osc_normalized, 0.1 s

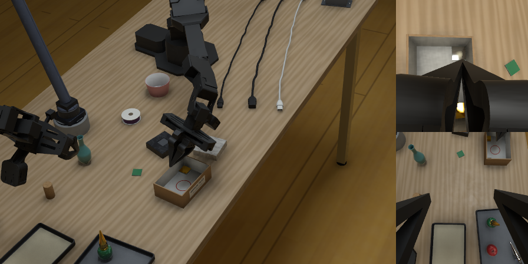R 311 -273 1074, -6 58 -81, 99 12 2, 66. L 406 -28 886, -17 -55 -82, -98 6 16, 0. Camera 1248 -934 2006, -49 59 -64, 80 59 -7

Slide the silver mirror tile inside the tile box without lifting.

[0.000, 0.000, 0.000, 0.000, 0.000, 0.000, -1.00, 0.001, -0.006, -0.011, 0.000, 0.000, 0.000, 1.00]
